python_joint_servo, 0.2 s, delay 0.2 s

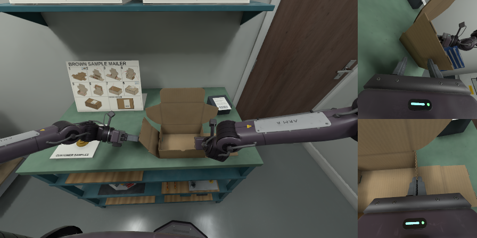R joints 101 31 -122 118 -48 -47 -21, 518 -73 49, 70 10 -71, 14 -99 0, 2. L joints 85 81 -113 104 -17 44 -80, 466 218 80, 20 -89 -41, -57 -45 69, 55. Torso joints 744. Base. Head 6 46. Camera 135 10 576, 69 7 -72, 10 -100 0
right.servo_j([1.760, 0.535, -2.133, 2.065, -0.830, -0.822, -0.363])
right.gripper.move(0.002)
left.servo_j([1.484, 1.412, -1.974, 1.819, -0.296, 0.762, -1.395])
left.gripper.move(0.055)
torso.move(0.744)
base.move(0.000, 0.000, 0.000)
head.move(0.099, 0.801)

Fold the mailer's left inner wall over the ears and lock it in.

right.servo_j([1.763, 0.536, -2.135, 2.067, -0.819, -0.822, -0.374])
right.gripper.move(0.000)
left.servo_j([1.430, 1.381, -1.943, 1.886, -0.213, 0.632, -0.927])
